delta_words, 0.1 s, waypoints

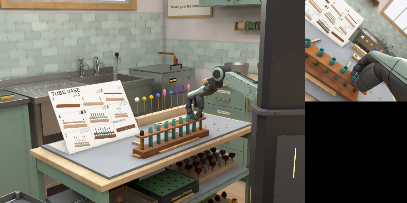R 199 466 1758, -5 100 8, -70 -9 71, 10, tips 19 41 149, 31 69 150, 8 72 149, -13 52 68. Base. Camera 592, 0 22 98, 100 1 0

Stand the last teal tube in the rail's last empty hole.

R left 1 up 1 tipaway 0 open 18t501492500i500511500m500510500r500498507 B500500500
